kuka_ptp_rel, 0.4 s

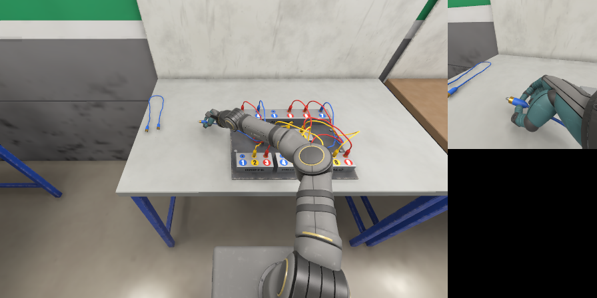R joints 21 81 70 67 96 -21 -108, 678 246 41, 7 69 -72, 100 -9 0, 4, tips 14 26 90, 15 47 92, 5 37 57. Torso joints 523. Base. Head 0 50. Camera 17 159 651, 64 0 -77, 0 -100 0

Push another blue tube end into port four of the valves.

PTP_REL {A1 -0.10, A2 -0.01, A3 0.09, A4 -0.15, A5 0.13, A6 -0.13, A7 -0.14}
GRIP(0.0)
SET_index({index_x 0.6, index_y -1.1, index_z -0.6})
SET_middle({middle_x 0.1, middle_y 0.2, middle_z -2.8})
